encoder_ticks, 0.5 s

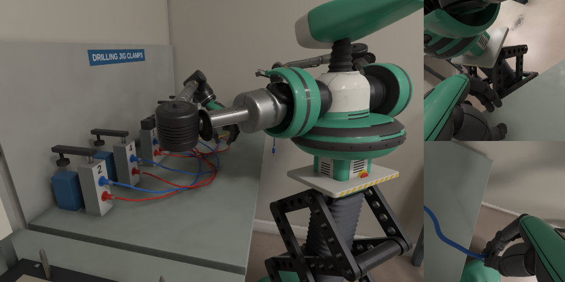R joints 125 36 -119 90 -73 81 -73, 522 -138 998, -27 44 -86, 43 -74 -52, 0, tips 16 40 126, 25 50 125, 9 56 128, -10 43 56, -22 41 51. L joints 126 100 -109 132 -47 107 93, 215 299 1016, -10 4 -99, 67 74 -3, 25, tips 15 -27 124, 24 -67 125, 6 -67 125, -10 -40 66, -21 -39 59. Torso joints 247. Base. Camera -484 670 1310, 85 -40 -35, -43 -90 0
3469,2452,692,3073,1222,2974,1217,0,16,40,126,25,50,125,9,56,128,-10,43,56,-22,41,51,3479,3181,804,3555,1508,3271,3112,25,15,-27,124,24,-67,125,6,-67,125,-10,-40,66,-21,-39,59,247,0,0,2048

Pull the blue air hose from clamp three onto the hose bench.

3496,2341,715,3016,1325,3094,1477,0,17,67,115,21,40,121,5,41,120,-10,43,56,-21,41,51,3479,3182,804,3555,1508,3271,3111,25,15,-26,124,24,-67,125,6,-67,125,-10,-40,66,-21,-39,60,247,0,0,2048
